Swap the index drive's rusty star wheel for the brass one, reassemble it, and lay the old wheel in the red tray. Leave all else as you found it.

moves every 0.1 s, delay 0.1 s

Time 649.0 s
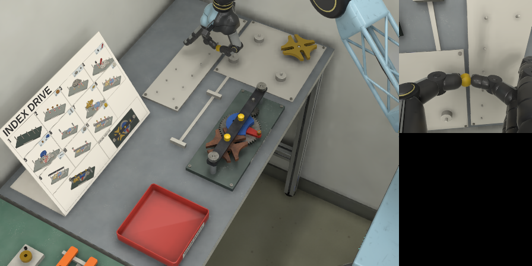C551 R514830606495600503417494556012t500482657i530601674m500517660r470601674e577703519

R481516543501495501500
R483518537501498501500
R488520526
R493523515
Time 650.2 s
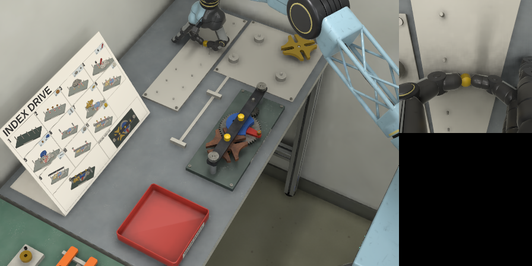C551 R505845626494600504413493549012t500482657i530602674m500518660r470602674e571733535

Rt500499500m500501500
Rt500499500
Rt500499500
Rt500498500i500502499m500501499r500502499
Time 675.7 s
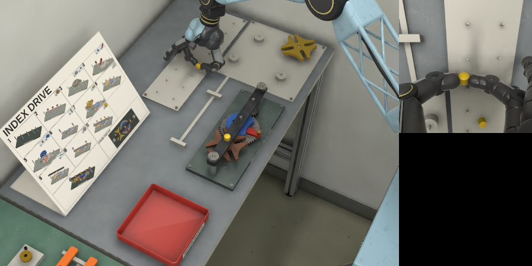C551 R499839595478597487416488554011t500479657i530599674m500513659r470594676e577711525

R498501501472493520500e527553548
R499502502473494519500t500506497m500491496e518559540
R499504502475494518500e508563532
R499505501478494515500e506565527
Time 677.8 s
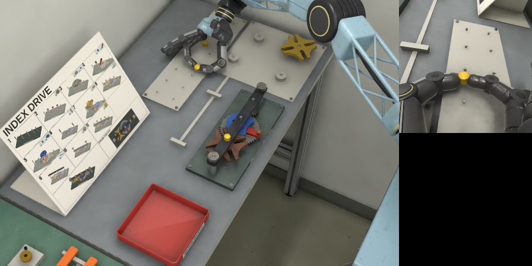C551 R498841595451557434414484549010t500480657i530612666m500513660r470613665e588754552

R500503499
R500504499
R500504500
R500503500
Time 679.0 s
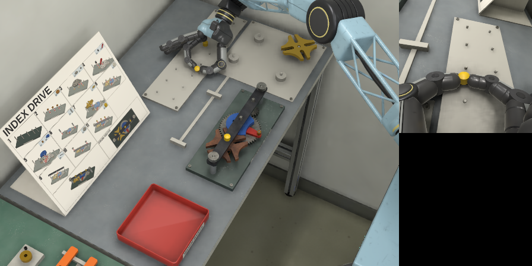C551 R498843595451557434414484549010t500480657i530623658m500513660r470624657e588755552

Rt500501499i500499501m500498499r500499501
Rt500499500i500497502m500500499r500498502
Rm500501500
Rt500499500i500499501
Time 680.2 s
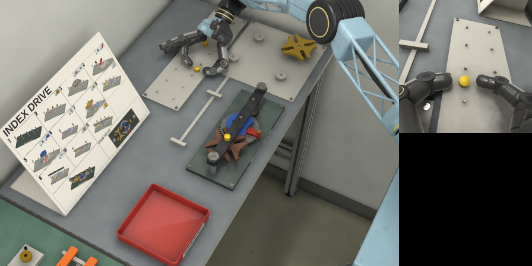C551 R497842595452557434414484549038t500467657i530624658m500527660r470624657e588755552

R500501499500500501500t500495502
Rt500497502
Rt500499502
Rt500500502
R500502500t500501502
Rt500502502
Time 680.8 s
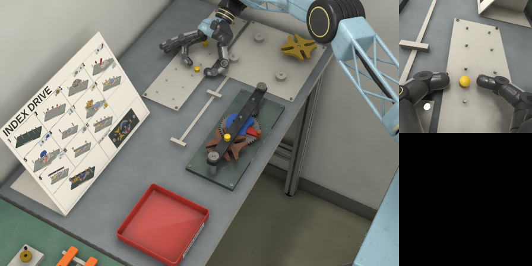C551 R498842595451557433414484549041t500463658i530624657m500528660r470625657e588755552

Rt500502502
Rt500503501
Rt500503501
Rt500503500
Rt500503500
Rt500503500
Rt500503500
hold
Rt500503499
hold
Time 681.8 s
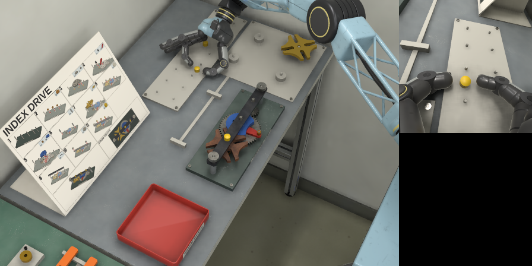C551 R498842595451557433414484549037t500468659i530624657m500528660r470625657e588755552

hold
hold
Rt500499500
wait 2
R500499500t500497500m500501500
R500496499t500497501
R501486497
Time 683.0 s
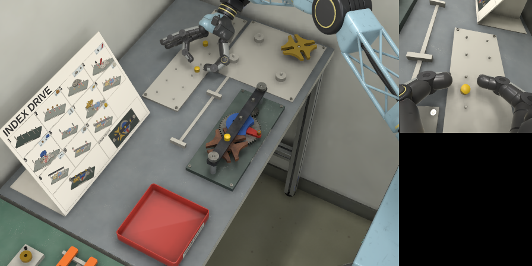C551 R499835592450558435415484551038t500468658i530624657m500528660r470625657e592743550

R508483478506508496500e527447487
R509485476507510494500e525446482
R509488474509511492500e523446477
R509489473509512492500e521449474
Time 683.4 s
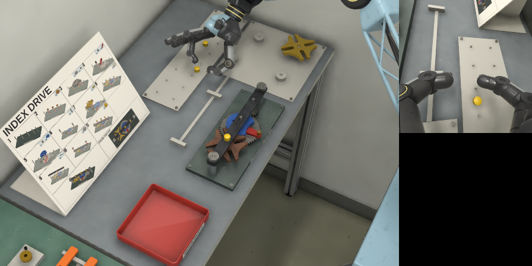C551 R502828582447567448421484560036t500469658i530624657m500528660r470625657e603720544

R509489473509513492500e519452472
R510488471509513489500e514452466
R511487468509515487500e507452459
R511487465510516487500e500453453
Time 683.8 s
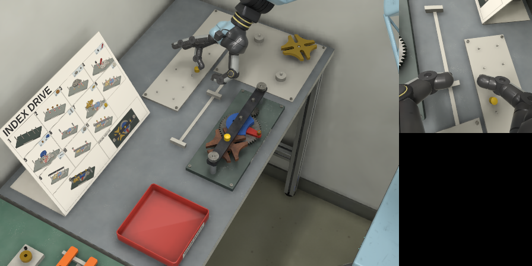C551 R506824570448579468433485572036t500469658i530624657m500528660r470625657e611698532

R511487465509515486500e493457450
R509489467507515486500e486465451
R506493469506514486500e481472453
R506493470505514486500e479477454
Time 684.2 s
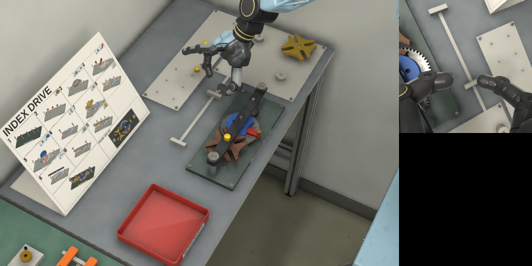C551 R511819556459591490449487585036t500469658i530624657m500528660r470625657e610680512

R506494469504514486500e478482456
R505497468503514485500e477487462
R504499469503514485500e478492469
R503500469502514485500e479496475
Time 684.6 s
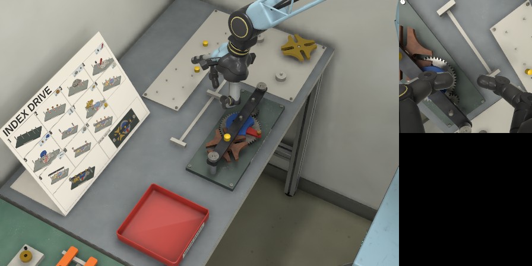C551 R514817542477597502467490594036t500469658i530624657m500528660r470625657e602672494

R505500465502513486500e482497477
R505501458501510488500
R506502457500506492500
R505503461
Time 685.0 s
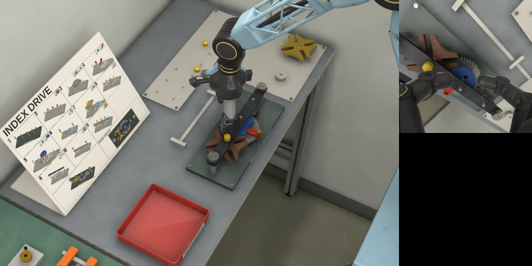C551 R517817524497600507484493599036t500469658i530624657m500528660r470625657e594669480

R505506471
R503508479
R502506487
R501502495
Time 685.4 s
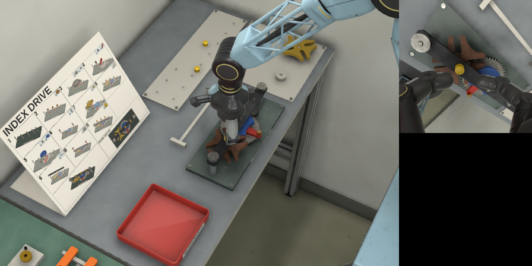C551 R518820513499600507485493599036t500469658i530624657m500528660r470625657e594668477

hold
R500500500
hold
R500507500t500504500m500496500
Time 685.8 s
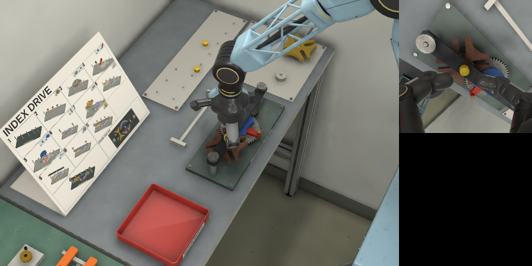C551 R519820512499600507485493599036t500469658i530624657m500528660r470625657e594668476

R500516501t500505500m500495500
R499520501m500495500
R500518500t500504500m500495500
R500511500m500495500
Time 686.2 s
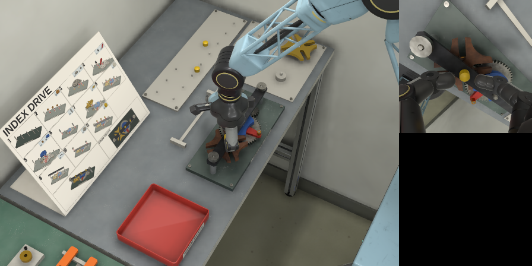C551 R518827512499600506485494599028t500473658i530624657m500524660r470625657e589671479

Rt500503500m500495500
Rt500502501m500495500
Rt500503501m500495500
R501503501t500503501m500501500
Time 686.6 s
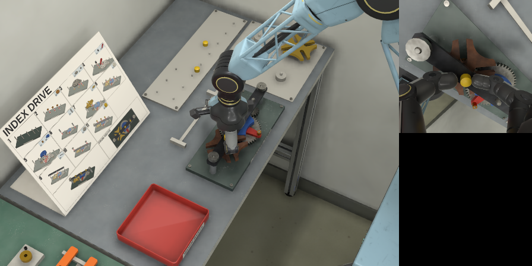C551 R518828511499600506485494599020t500476657i530624657m500519660r470625657e589671479

R501503501t500504500m500501499
hold
Rt500503501
Rt500503501
Rt500501499i500499501m500493497r500499502
Rt500507496i500496504m500482491r500496504
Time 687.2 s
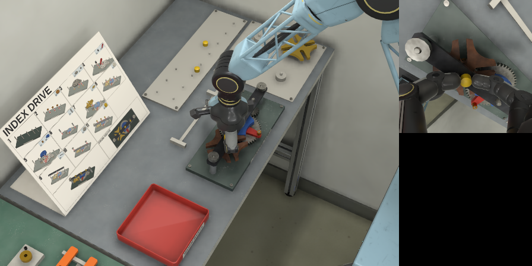C551 R519828511499600506485494599016t500481657i530624657m500520660r470625657e589671479

Rt500513492i500493506m500474484r500493506
Rt500515492i500492506m500474484r500493506
Rt500516492i500492506m500474484r500492506
Ri500492506r500492506
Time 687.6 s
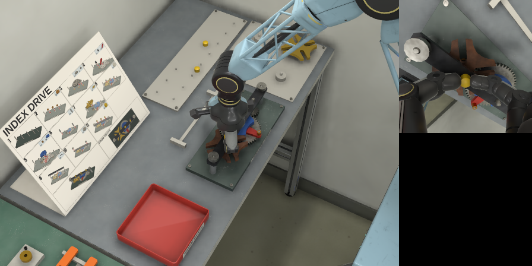C551 R518828512499600506485494599012t500481656i530618662m500516658r470619662e589671479

Ri500492505r500492506
Ri500492505r500492505
R501500501t500516491i500492505r500492505
R501499501i500492505r500492505
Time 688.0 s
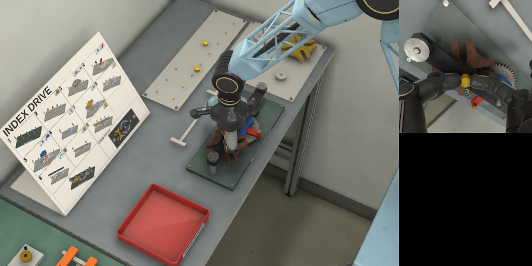C551 R518828512499600506485494599011t500482656i530607669m500516659r470608670e589671479

R501498501i500492505r500492504
R501497501i500492504
R501496501
Rr500496502
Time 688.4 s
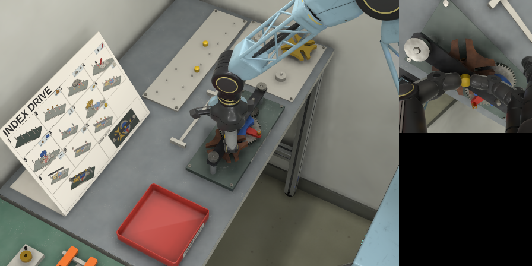C551 R518828512499600506485494599011t500482657i530599675m500516659r470599674e589671479

R501496500i500498501r500496502
hold
hold
Rt500515491i500498500m500476485r500498500
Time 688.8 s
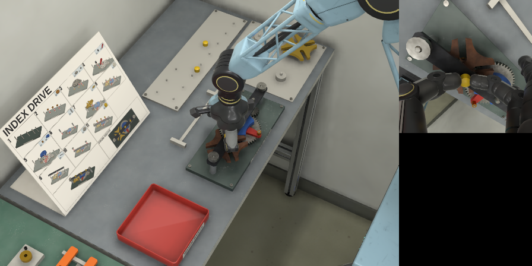C551 R519827512499600507485493599011t500482657i530595676m500516659r470595676e589670479

Rt500512494i500496501m500481490r500496501
Rt500511494i500497501m500483491
Rt500510495m500484492
R500493500t500506497i500498501m500489495r500498501
R500484501t500505498i500499500m500491496r500500501
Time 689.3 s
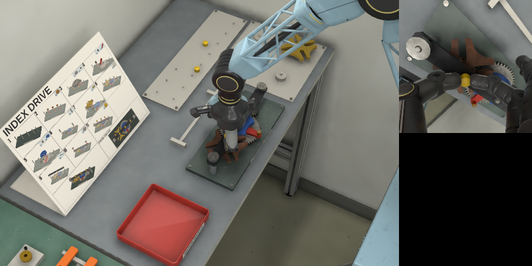C551 R519826512499600507485493599012t500481657i530591677m500516660r470591677e590670478

R498481512500498500500t500504498i500501500m500494497r500501500
R496485528500496500500i500503499r500502499
R493493543500491500500r500502499
R492499550500486500500t500503499m500494497
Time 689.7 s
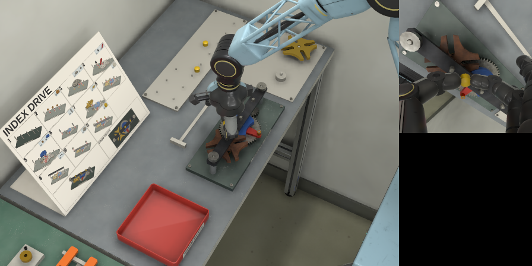C551 R517820520499600507480493598013t500481657i530593677m500517660r470592677e593669479

R491502553500483500500t500504498m500493496e501516537
R492503554500482500500i500501499m500492496e502518538
R492504554500482501500t500505497m500491495
R490506552500482501500t500506497m500490495r500501500
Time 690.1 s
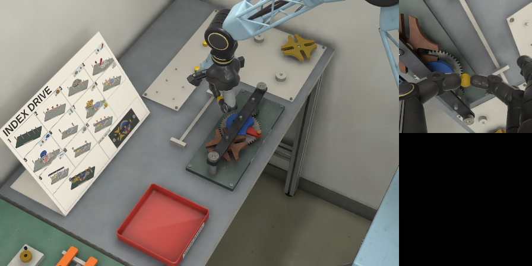C551 R514821543497600506456493589013t500481657i530593676m500517660r470594677e593676494

R489508552500482500500i500501500m500489494
R488511552500482500500
R488512551501482501500t500507497
R487512550501482501500m500489495
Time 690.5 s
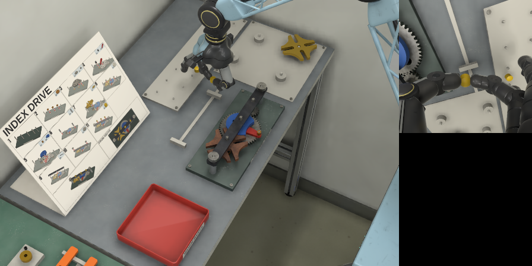C551 R509825566496600504433494574012t500481657i530595676m500517660r470595677e591687510

R488512551501482501500
R487513551500482501500
R487513552500486501500
R486513552501493501500e491543530
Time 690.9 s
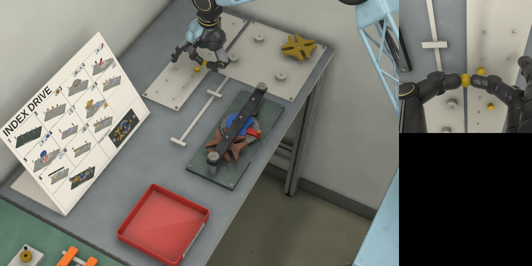C551 R503830589494600503415494553012t500482657i530595676m500517660r470595677e590702526

R487514549
R490515543501500500500
R492518530
R494522518
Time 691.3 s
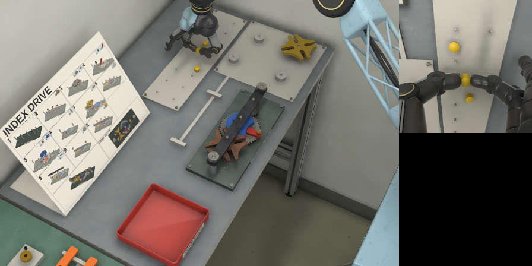C551 R498836609495600502413494549012t500482657i530595676m500517660r470595677e585722537

R497520509
R499516503
R499509500t500504498i500499500m500492497r500499500
Rt500503499m500495498
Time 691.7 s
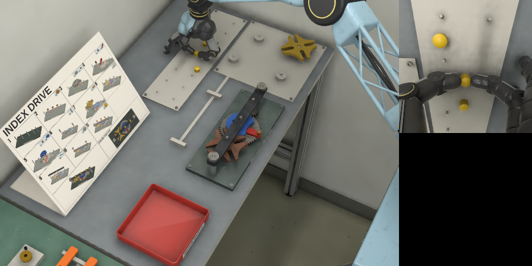C551 R497844613494600503413493550012t500482657i530595676m500517660r470595677e582731540

Ri500501500m500494497r500500499
Rt500504498m500492496
Rt500505498m500491496
R500502499t500502499i500499500m500496498
R500503499t500499500i500500499m500500501r500500501
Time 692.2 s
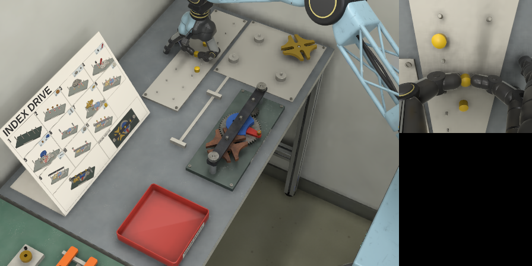C551 R497844613493600504413493550013t500481657i530595676m500517660r470595676e582730540

Ri500499500m500501500
hold
Rt500498500m500501499r500499500
Rm500502500
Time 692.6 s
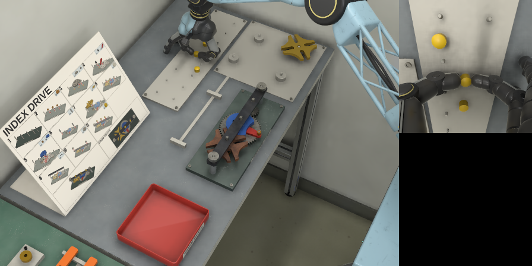C551 R497844613493600504413492550015t500481657i530595676m500519661r470595676e582730540

Rt500493501i500503499m500506500r500503498
Rt500488502i500513494m500509499r500513493
R500495499t500486503i500516491r500519489
R500482499t500487503i500522485m500504500r500524484
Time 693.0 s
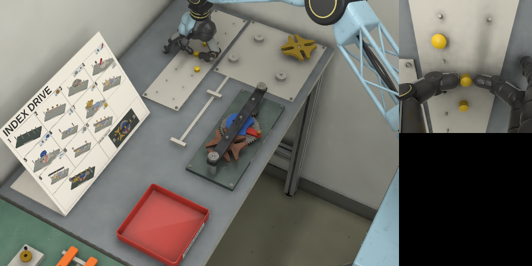C551 R497844613493600504413492550024t500477656i530599674m500524660r470599674e582730540

R500472499t500494501i500517488
R500469499t500501499r500511492
R499478500t500504499i500506495
R500490500
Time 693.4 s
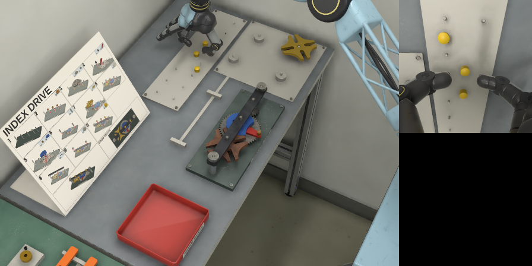C551 R497835613494600504413493550039t500466658i530622659m500528660r470622659e583725538

hold
hold
Rr500500499
Rt500497504m500503503
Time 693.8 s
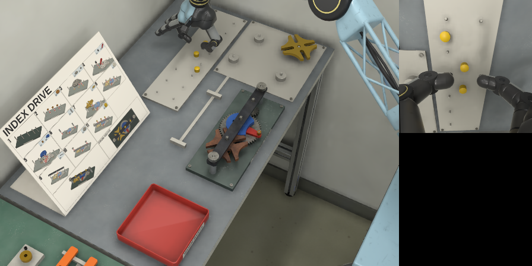C551 R497832613494600503413493550035t500470658i530624657m500528660r470624658e583725538

Rt500484514m500517513r500501499
Rt500461521m500540519
Rt500448515m500551514
Rt500454505m500543504
